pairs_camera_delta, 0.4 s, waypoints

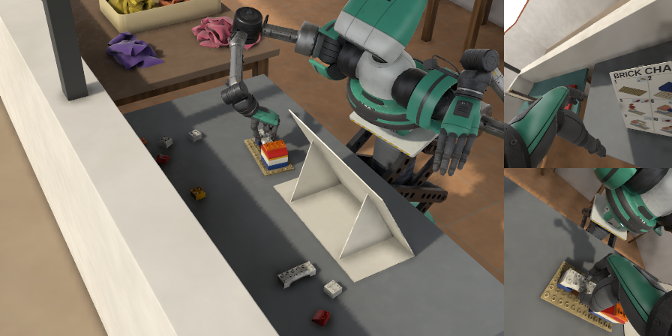R 42 -98 1930, 0 78 63, 94 -20 26, 14, tips 15 27 124, 16 66 125, 6 45 63, -10 43 56, -22 42 50. L 445 -33 1398, 0 78 63, 44 -56 70, 96, tips 15 12 123, 21 -106 124, 4 -106 125, -13 -107 122, -28 -104 102. Base. Camera 1189, 0 -78 -63

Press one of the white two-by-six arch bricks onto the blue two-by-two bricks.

R: position x=-2 y=+0 z=+0 grip=+1 thumb thumb_x=+0 thumb_y=-1 thumb_z=+0 index index_x=+0 index_y=+1 index_z=+0 middle middle_x=+0 middle_y=+0 middle_z=+0 ring ring_x=+0 ring_y=-1 ring_z=+0 little little_x=+1 little_y=+0 little_z=+0 | L: position x=+0 y=+0 z=+0 | base forward=+0 left=+0 turn_left=+0.0
